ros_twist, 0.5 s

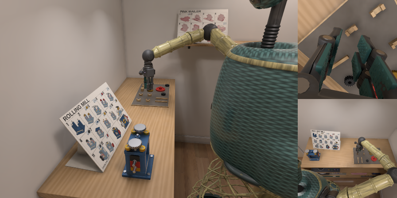R 726 -224 140, 0 1 -100, 88 -48 -1, 28. Base. Camera 43 771 624, 51 -74 -44, -83 -56 -1

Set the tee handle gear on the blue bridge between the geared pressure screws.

twist: {linear: {x: 0.140, y: -0.239, z: -0.044}, angular: {x: -0.01, y: 0.00, z: 1.23}}
gripper: {position: 0.028}
cmd_vel: {linear: {x: 0.000, y: 0.000}, angular: {z: 0.000}}
